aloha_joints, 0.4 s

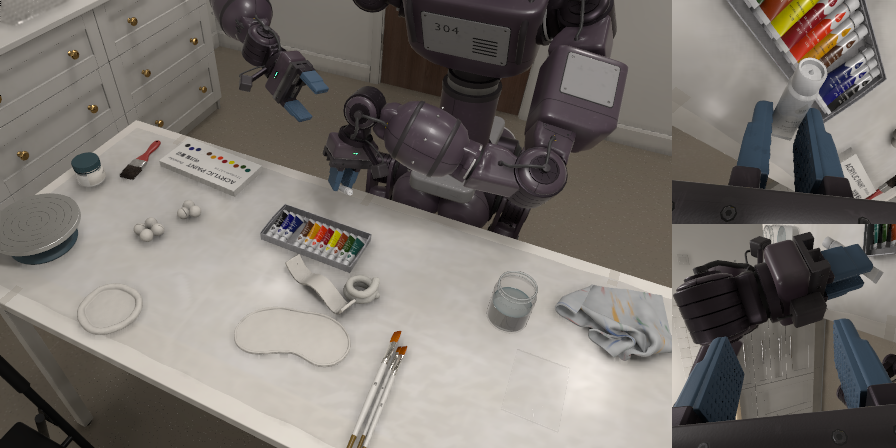R joints 27 103 -12 133 -19 18 -7, 559 -223 252, 34 86 -37, 15 -44 -89, 67. L joints 88 22 -57 101 49 -95 130, 617 -125 118, 24 -18 -95, 67 -68 30, 19. Torso joints 118. Camera 1417 254 849, -65 -31 -69, -44 90 0
[1.539, 0.380, -0.992, 1.760, 0.859, -1.663, 2.270, 0.20, 0.476, 1.790, -0.209, 2.324, -0.326, 0.306, -0.127, 0.71, 0.118]

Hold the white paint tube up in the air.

[1.567, 0.443, -1.018, 1.811, 0.863, -1.662, 2.153, 0.16, 0.920, 1.741, -0.582, 2.320, -0.600, 0.348, 0.298, 0.66, 0.118]
